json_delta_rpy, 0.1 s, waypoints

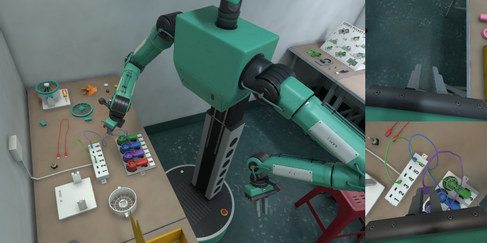R 386 -307 178, 16 -30 -94, -88 -47 0, 14. L 167 438 193, 20 51 -84, 93 -37 -1, 22. Base. Camera 795 531 1126, -54 -49 -69, -73 67 9

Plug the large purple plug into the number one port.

{"right": {"position": {"x": 14.8, "y": 11.5, "z": -2.5}, "rotation": {"roll": -2.5, "pitch": -1.8, "yaw": 4.3}, "grip": 0.00}, "left": {"position": {"x": -0.7, "y": 0.1, "z": -0.3}, "rotation": {"roll": 0.3, "pitch": -0.5, "yaw": 0.0}}, "base": {"forward": 0.0, "left": 0.3, "turn_left": 0.0}}
